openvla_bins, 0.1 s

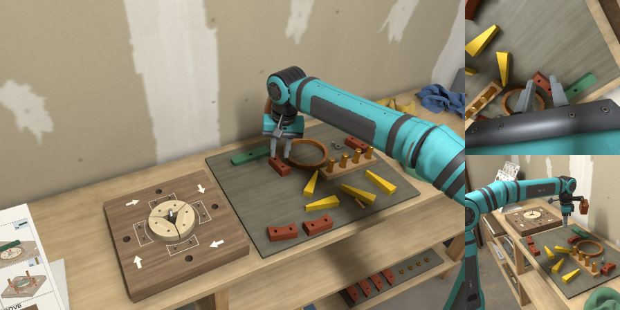R 138 -8 1088, 0 75 66, -100 -5 5, 28. Camera 1710, -1 -75 -67

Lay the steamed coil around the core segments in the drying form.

147 120 137 128 128 128 65
